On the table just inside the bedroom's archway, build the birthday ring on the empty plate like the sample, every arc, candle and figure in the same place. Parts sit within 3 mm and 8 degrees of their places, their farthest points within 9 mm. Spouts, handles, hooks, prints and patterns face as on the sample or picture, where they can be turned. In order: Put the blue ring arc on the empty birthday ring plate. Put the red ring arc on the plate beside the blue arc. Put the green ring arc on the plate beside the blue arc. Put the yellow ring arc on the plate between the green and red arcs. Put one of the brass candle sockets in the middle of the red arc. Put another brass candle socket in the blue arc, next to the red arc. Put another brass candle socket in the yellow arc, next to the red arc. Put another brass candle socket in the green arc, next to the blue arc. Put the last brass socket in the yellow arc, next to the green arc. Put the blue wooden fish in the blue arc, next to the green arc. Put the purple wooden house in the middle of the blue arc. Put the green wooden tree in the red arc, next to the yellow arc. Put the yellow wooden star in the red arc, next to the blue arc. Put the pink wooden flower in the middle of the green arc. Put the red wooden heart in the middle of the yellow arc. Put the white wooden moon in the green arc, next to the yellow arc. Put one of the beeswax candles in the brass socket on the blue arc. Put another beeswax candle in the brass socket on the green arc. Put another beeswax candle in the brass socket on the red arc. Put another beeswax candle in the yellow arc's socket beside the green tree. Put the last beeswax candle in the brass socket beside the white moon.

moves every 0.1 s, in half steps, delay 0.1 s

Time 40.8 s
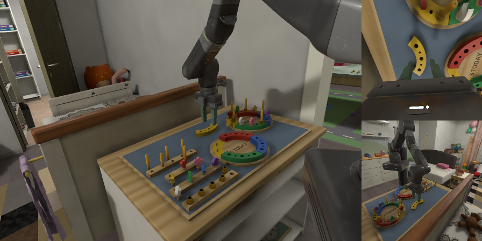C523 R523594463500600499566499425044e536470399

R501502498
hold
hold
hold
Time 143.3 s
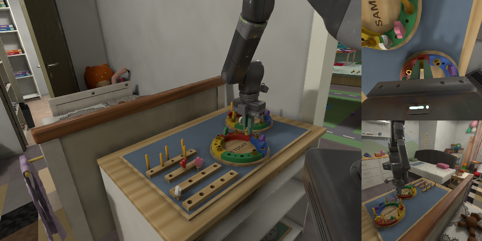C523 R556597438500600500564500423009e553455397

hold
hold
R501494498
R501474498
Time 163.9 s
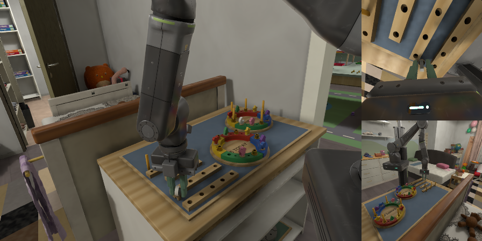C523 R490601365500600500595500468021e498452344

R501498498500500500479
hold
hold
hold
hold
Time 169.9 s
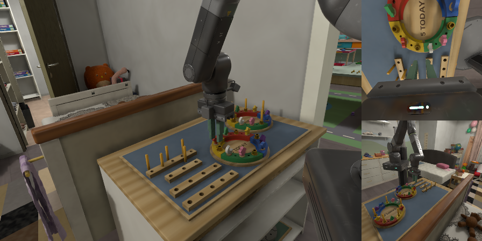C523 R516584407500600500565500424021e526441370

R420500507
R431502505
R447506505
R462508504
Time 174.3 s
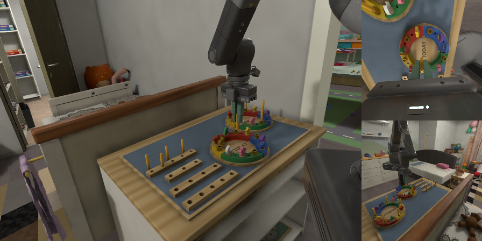C523 R546577425500600500566500424008e547437380

R581506523
R566514517
R539524509
R517528505
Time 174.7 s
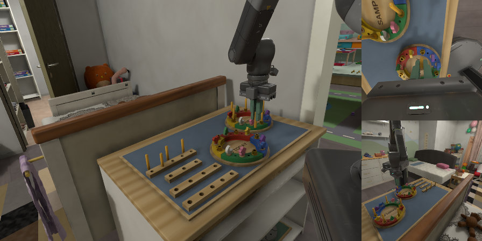C523 R562581430500600500566500424008e558440387

R504520500
R501510498
R501506498
R501504498
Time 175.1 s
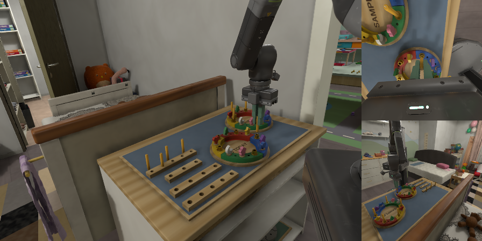C523 R563584430500600500566500424008e558442389

R501502498
hold
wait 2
R501500498
R499502497
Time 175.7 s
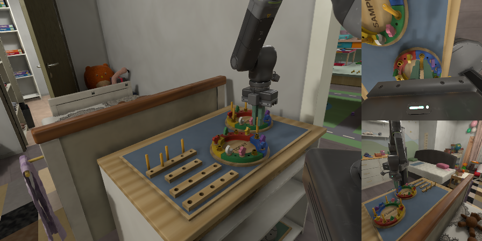C523 R563585430500600500566500424008e558443389

R500504496
R501506496
R501508498
R500508500
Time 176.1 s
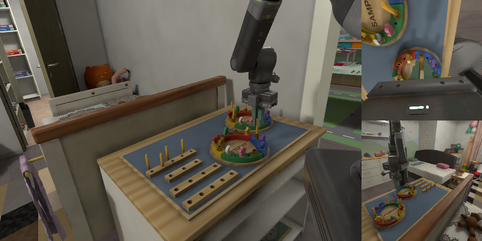C523 R563586430500600500566500424008e557444390

R501508498
R501508498
R501510498
R501510498
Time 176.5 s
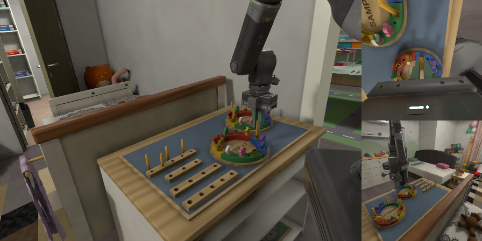C523 R563588430500600500566500424008e557445391

R501510498
R501512498
R501512498
R501514498
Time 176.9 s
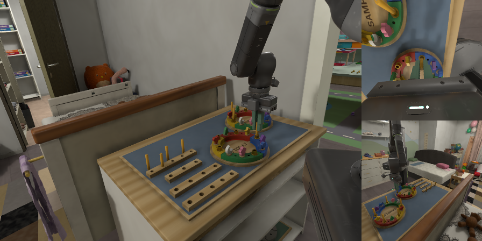C523 R563590430500600500566500424008e557447392

R501516498
hold
hold
R501508498
R501500498500502500512
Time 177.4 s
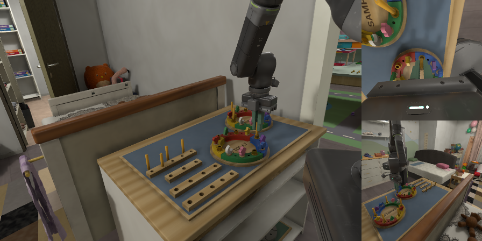C523 R563590430500600500566500425008e557447392

hold
R501498498
hold
R501494498
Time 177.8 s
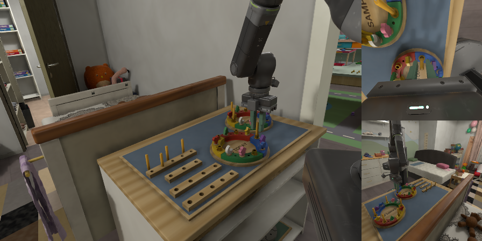C523 R563590430500600500565500424020e557447392

R501476496
R500456496
R489444496
R471442497
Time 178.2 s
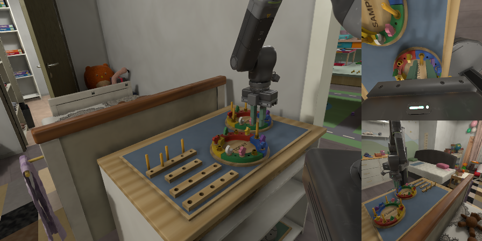C523 R562582430500600500565500424020e557441387

R441460492
R415486488
R404504488
R404510488
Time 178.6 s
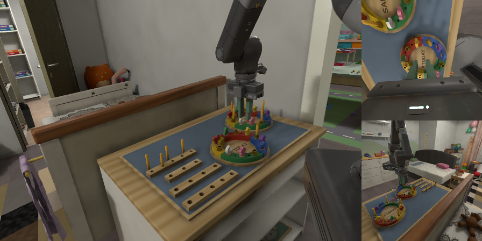C523 R545577428501600500565500424020e548438381

R404510486
R404510488
R404510488
R404510488
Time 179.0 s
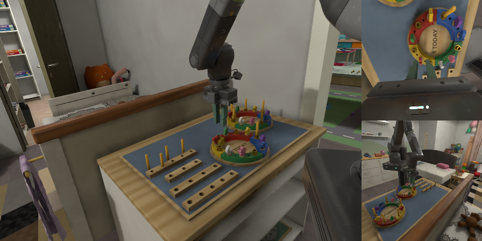C523 R523580426501600500565500424020e535442378

R404510486
R406512487
R416512489
R431512490
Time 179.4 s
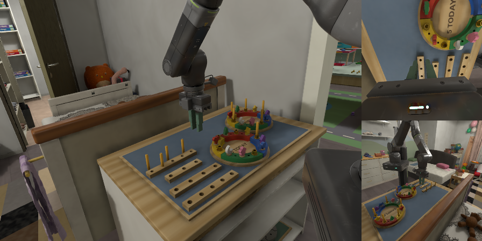C523 R505582423501600500565500424020e526446375

R447510492
R462512494
R480510496
R496508499
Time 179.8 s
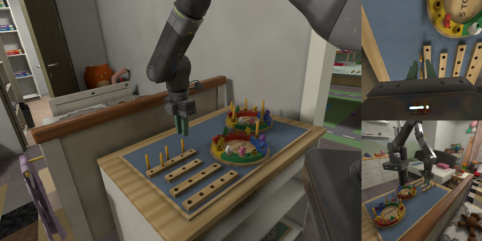C523 R494586422501600500565500424020e518452374

R502504501
R502504501
R501502498
hold
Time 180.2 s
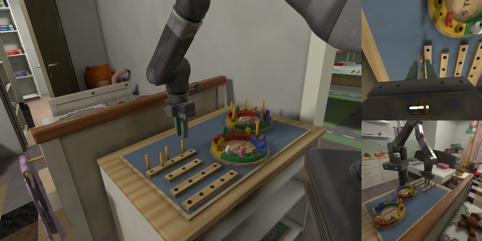C523 R494587422500600500565500424020e518452374

hold
hold
R500512500
R500528500
R500538500
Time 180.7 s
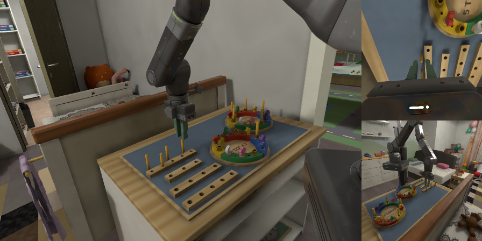C523 R494590422500600500565500424020e517455375

R501536498
R501530498
R503520499
R503510499
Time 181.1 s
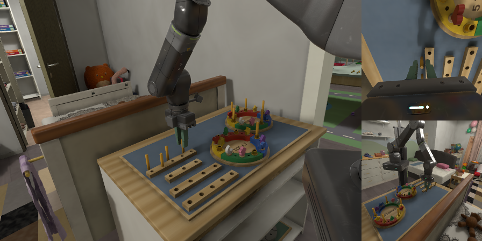C523 R494597422500600500565500424020e515460377

hold
hold
R501496498500498500480
hold
hold
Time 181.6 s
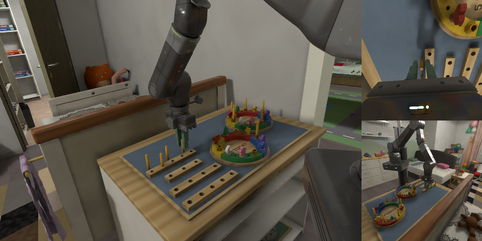C523 R494597422500600500566500424020e515460377

hold
hold
hold
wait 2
R501482498
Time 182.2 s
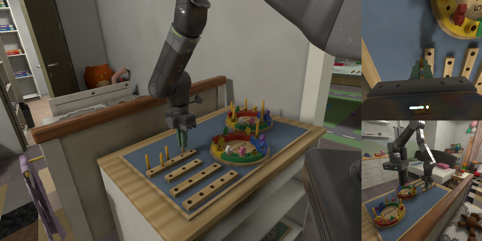C523 R494597422500600500566500425008e515460377

R503462499
R510446497
R523440492
R548446482
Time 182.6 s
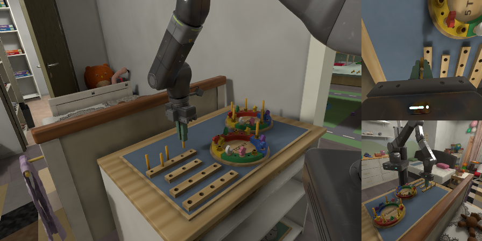C523 R495588422500600500566500425008e517454375

R574460475
R588472472
R593480470
R594482468500500500500
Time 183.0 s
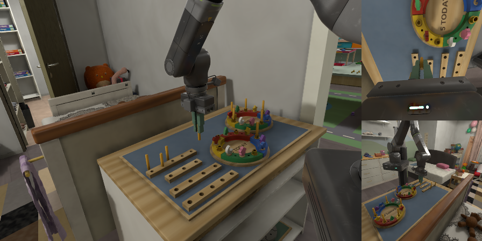C523 R514580416500600500566500425008e529441372

R593482470
R593484470
R593486470
R593488470
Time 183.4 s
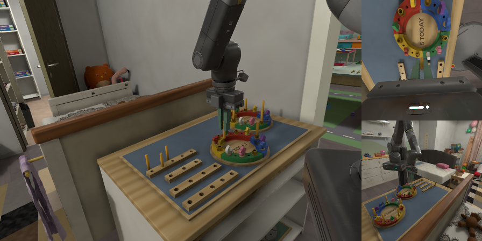C523 R532577410500600500566500424008e537435372

R589492471
R577506474
R560520478
R535532488
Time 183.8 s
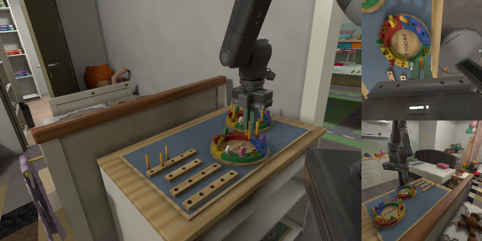C523 R550577404500600500566500424008e547431373

R512534496
R503524499
R501512498
R501506498
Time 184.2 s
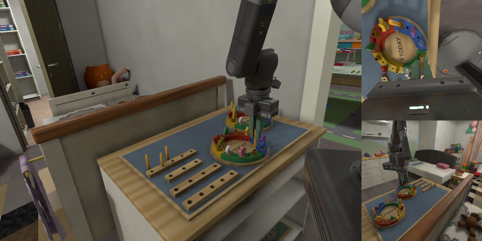C523 R553584403500600500566500424008e547436379

R501504498
hold
R501500498
hold
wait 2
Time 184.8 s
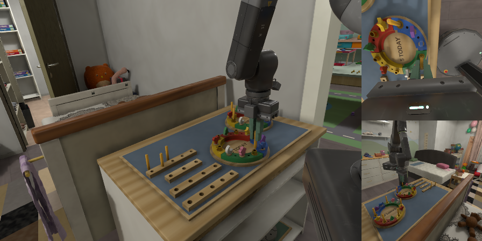C523 R553584403500600500566500424008e546437379

R499502497
R498504495
R500506496
R501508498
R501510498
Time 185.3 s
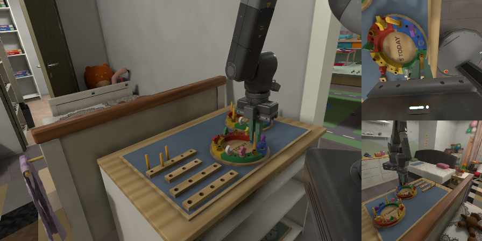C523 R552586403500600500566500424008e546438380

R501508498
R501508498
R503508499
R503510499
